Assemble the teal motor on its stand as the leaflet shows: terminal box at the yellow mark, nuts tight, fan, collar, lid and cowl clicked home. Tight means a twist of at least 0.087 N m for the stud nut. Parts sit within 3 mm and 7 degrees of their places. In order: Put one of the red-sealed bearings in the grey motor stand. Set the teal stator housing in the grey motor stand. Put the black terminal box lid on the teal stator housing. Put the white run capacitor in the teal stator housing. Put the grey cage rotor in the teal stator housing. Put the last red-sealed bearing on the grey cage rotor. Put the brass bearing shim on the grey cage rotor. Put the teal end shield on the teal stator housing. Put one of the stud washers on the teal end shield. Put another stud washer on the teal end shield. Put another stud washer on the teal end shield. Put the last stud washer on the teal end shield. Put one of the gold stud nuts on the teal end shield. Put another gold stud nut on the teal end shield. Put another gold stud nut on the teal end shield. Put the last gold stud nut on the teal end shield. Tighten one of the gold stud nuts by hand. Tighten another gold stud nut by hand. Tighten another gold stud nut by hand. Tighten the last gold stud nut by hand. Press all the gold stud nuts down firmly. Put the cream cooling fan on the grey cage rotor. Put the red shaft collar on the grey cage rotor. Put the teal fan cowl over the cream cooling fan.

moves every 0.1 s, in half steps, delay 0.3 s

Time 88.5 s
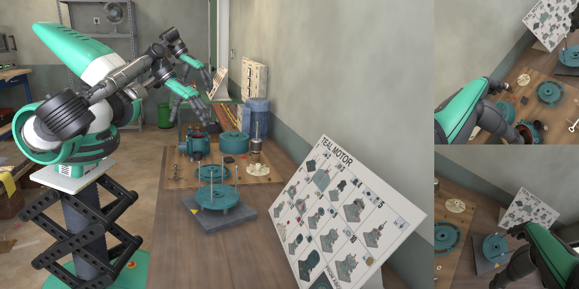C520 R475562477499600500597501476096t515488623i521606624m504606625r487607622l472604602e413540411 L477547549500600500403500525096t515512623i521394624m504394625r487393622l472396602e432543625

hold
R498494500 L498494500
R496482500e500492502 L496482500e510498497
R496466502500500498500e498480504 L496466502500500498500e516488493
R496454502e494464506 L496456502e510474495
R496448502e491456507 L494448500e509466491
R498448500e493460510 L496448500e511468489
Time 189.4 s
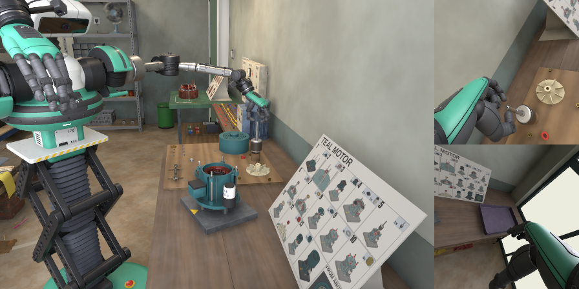C520 R419527390499600501580501440096t515488623i521606624m504606625r487607622l472604602e328518381 L543587555499600500412499547012t517472606i518435608m506456574r490460566l478461560e445530598

L498504500
hold
hold
L502498500t500497500i500503500
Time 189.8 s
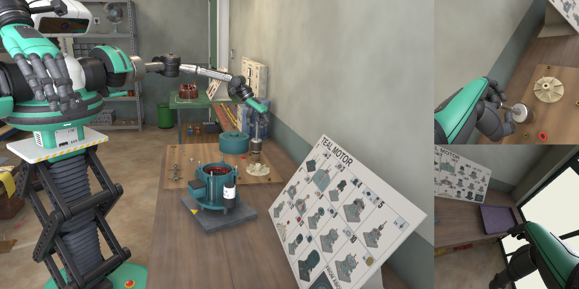C520 R419527390499600500580501440096t515488623i521606624m504606625r487607622l472604602e328518381 L543592555499600500412500547012t517472606i518435608m506456574r490460566l478461560e446530598

L504498500t500495500i500505500
Li500505500
Li500505500
Lt500498500i501505500
Li501506500
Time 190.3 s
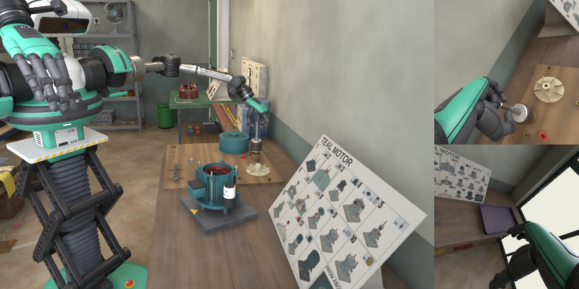C520 R419527390499600500580501440096t515488623i521606624m504606625r487607622l472604602e328518381 L543592555499600500412500547009t517470606i518437608m506456574r490460566l478461560e446530598

Lt500503500i501506500
Li500506500
Lt501496498i501504497
Lt502485494i503511492m500500497r500500497l501500498
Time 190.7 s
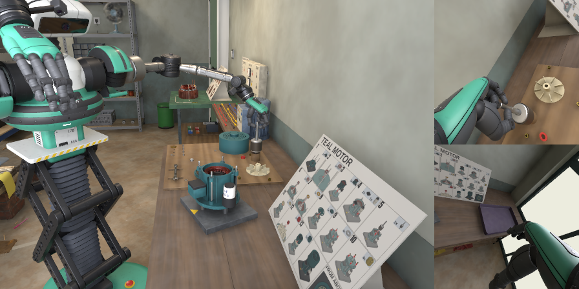C520 R419527390499600500580501440096t515488623i521606624m504606625r487607622l472604602e328518381 L543592555500600500412500547003t517467607i519443608m506456574r490460566l478461560e446530598

Lt502481491i503514489
Lt501487494i502512492m500500497r500500497l501500497
Lt501485492i503514490m500500497r500500497l501500497
Lt501485491i503515488m500500497r500500497
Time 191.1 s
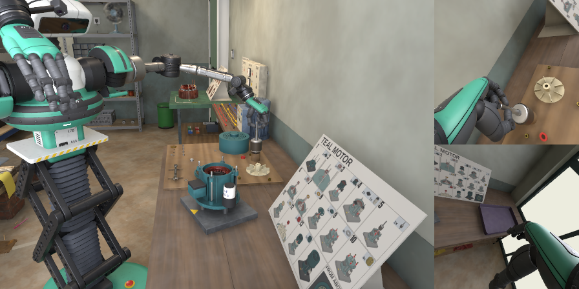C520 R419527390499600501580501440096t515488623i521606624m504606625r487607622l472604602e328518381 L543592555500600500412500547001t518467606i519446608m506456574r490460566l478461560e446531598

Lt501487492i502514490m500500497r500500497l501500498
Lt501486491i502514489m500500497r500500497l500500498
Lt502485491i504515488m500500497l500500498
Lm500500497r500499497l500500498
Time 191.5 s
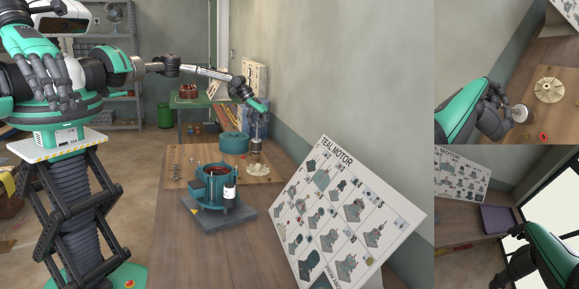C520 R419527390499600500580501440096t515488623i521606624m504606625r487607622l472604602e328518381 L543592555500600500412500547000t518466606i520446608m506456570r490460562l479461556e446530598

Lm500500497l500499498
Li504515489m500500497
L500492500
L500482500t501485491m500499498r499499499l500499499
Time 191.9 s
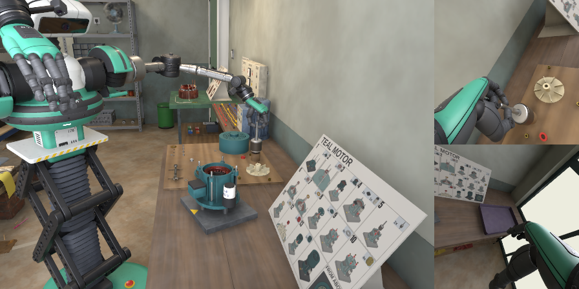C520 R419527390499600500580501440096t515488623i521606624m504606625r487607622l472604602e328518381 L543592555500600500412500547000t518466606i519446608m506456567r490460559l479461553e446530598

L500472500t500487492i503513490
L500466500t501485490i504515488
L498474500t501482488i504517486r500498499l500499499
L496480500t502480486i505519484
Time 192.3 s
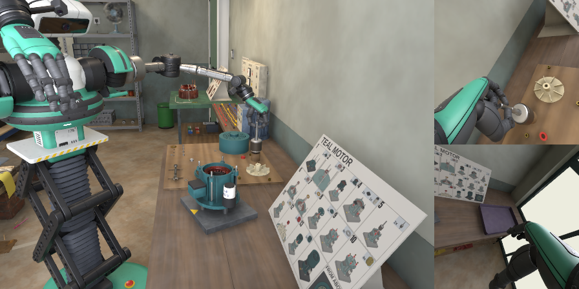C520 R420527390499600500580501440096t515488623i521606624m504606625r487607622l472604602e328518381 L543592555499600500412499547000t518466607i519446609m506455564r490459557l479460552e446530598

Lt502478485i505521482
hold
Lt502476483i506523481
hold
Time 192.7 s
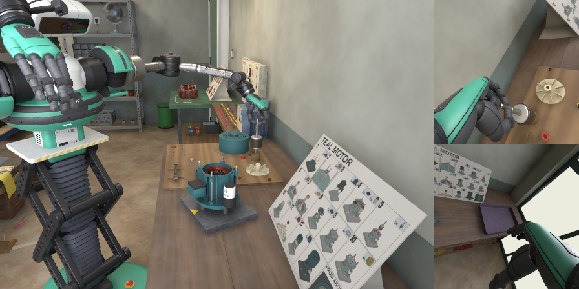C520 R420527390499600500580501440096t515488623i521606624m504606625r487607622l472604602e328518381 L543588555500600500412500547001t518466607i519446609m506455563r490457556l478458551e445530598

hold
L496490498
hold
L498490500
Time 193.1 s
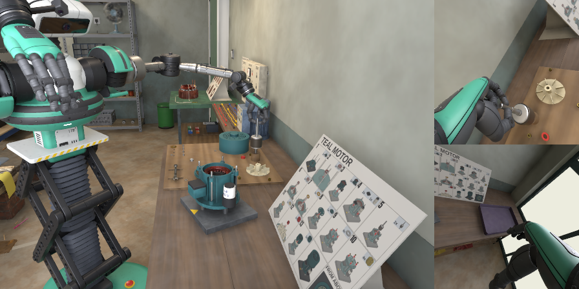C520 R420527390499600500580501440096t515488623i521606624m504606625r487607622l472604602e328518381 L544588555500600500412500547000t518465607i519446609m506455563r490457556l478458551e445530598

hold
hold
L498478500
L498462500
L498450500
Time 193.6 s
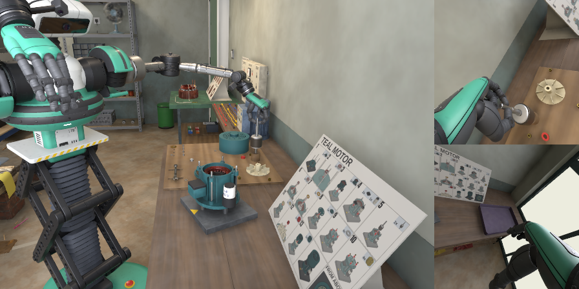C520 R420527390499600500580501440096t515488623i521606624m504606625r487607622l472604602e328518381 L544587555500600500412500547000t518465607i519446609m506455563r490457556l478458551e445530598

L494448496
L486452475502502500500
L475458448502504500500
L465460426500504502500
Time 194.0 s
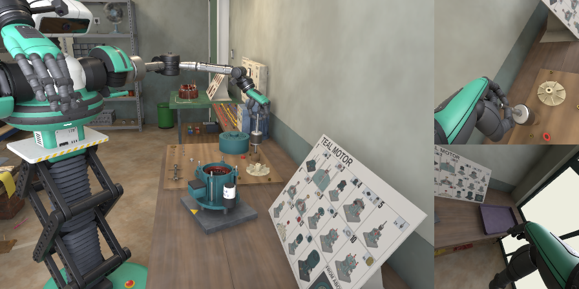C520 R420527390499600500580501440096t515488623i521606624m504606625r487607622l472604602e328518381 L544582555500600500412500547000t518465607i519446610m506455563r490457556l478458551e445529598

L458460413498504502500
L454460407500504500500
L454458407500504500500
L456458407500506500500
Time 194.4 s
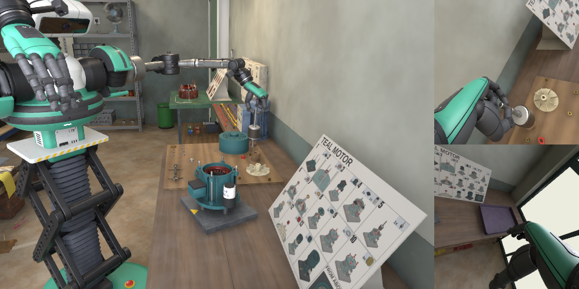C520 R420527390499600500580501440096t515488623i521606624m504606625r487607622l472604602e328518381 L539574545499600500413499549000t518465607i519446610m506455563r490457556l478458551e445529598

L456458407
L456458405500504502500
Re500500502 L456458405500506502500e535504462
L454458407500506500500
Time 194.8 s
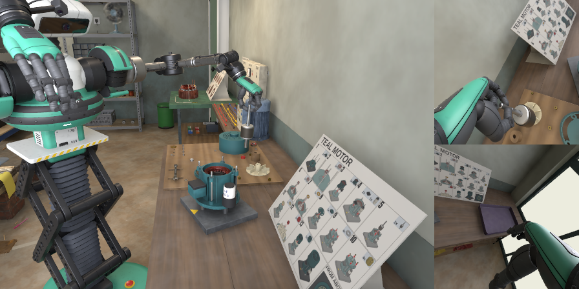C520 R420527390499600500580501440096t515488623i521606624m504606625r487607622l472604602e328518381 L530566525500600500415500552000t518465607i519446610m506455563r490457556l478458551e448530595

L454456407
L454462407500504500500
L456458407498506500500e540498439
Re500500500 L456458407e539492432
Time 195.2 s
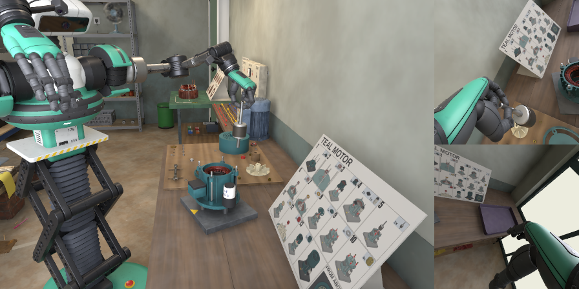C520 R420527390499600500580501440096t515488623i521606624m504606625r487607622l472604602e328517381 L521558504500600500416500555000t518465607i519446610m506455563r490457556l478458551e456531587

L456458409500504500500e535494428
L456460409500506500500e531490424
L456468411e527490422
L461480421500504500500e518494433
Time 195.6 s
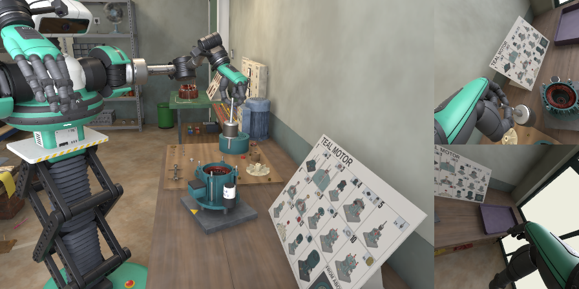C520 R420528390499600500580501440096t515488623i521606624m504606625r487607622l472604602e328518381 L511551483499600500418500557000t518465607i519446610m506455563r490457556l478458551e465532574

L468490434e512496447
L479506457498502500500e506500468
L485520479
L494508494
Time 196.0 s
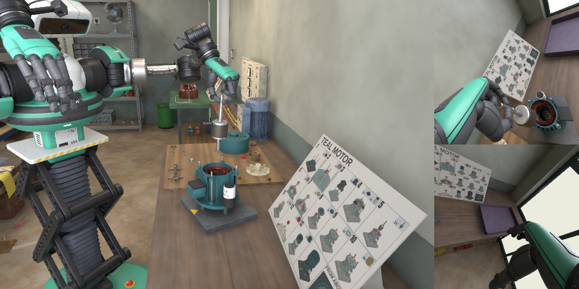C520 R420527390499600501580501440096t515488623i521606624m504606625r487607622l472604602e328518381 L502545464499600500420500560000t518465607i519446610m506455563r490457556l478458551e471530557

hold
hold
hold
Lt502476482i506524479
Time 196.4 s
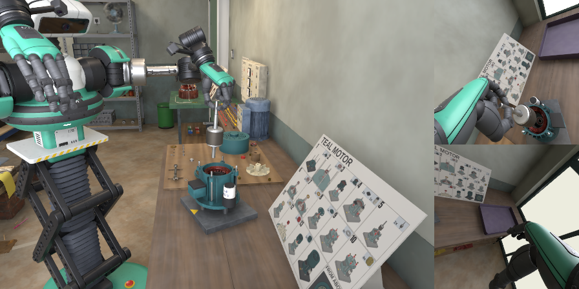C520 R420527390499600501580501440096t515488623i521606624m504606625r487607622l472604602e328518381 L499549457499600499421500561000t518465607i519446610m506455563r490457556l478458551e471531552

hold
L498494502
hold
hold
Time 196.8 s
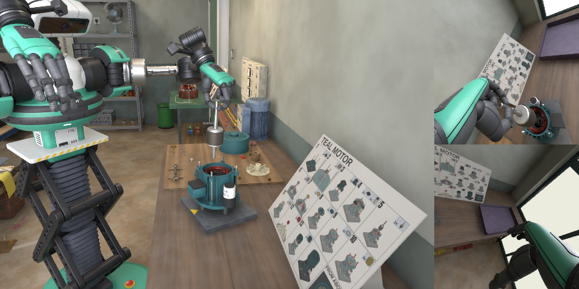C520 R420527390499600501580501440096t515488623i521606624m504606625r487607622l472604602e328518381 L499548458499600499421500561000t518465607i519446610m506455563r490457556l478458551e471531553

hold
L498494502500500498500
L498494504498500494500
L498494504498500494500
L498494502498500494500
